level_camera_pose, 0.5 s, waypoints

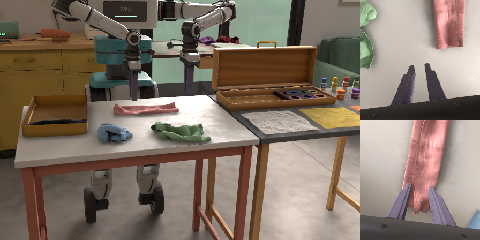R -190 544 1756, 0 100 0, 29 0 -96, 38. L 51 497 1717, 0 100 -1, -28 1 96, 22. Base. Camera 618, 1 35 94, 100 -3 0
R453636689500600500529500404038 L513624679500600499472501596022 B500500500

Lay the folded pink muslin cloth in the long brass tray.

R466641690500600499529499404044 L520624667505599486472515595028
